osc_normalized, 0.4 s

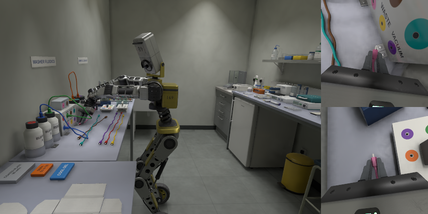R 589 -405 16, 6 -57 -82, -99 -10 -1, 16. L 575 23 19, 29 50 -81, 87 -49 0, 14. Base. Camera 63 1418 489, -5 -97 -24, -100 4 3

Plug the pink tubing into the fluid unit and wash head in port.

[0.000, 0.000, 0.000, 0.000, 0.000, 0.000, 1.00, 0.000, 0.000, 0.000, 0.000, 0.000, 0.000, 0.99, 0.000, 0.000, 0.000]
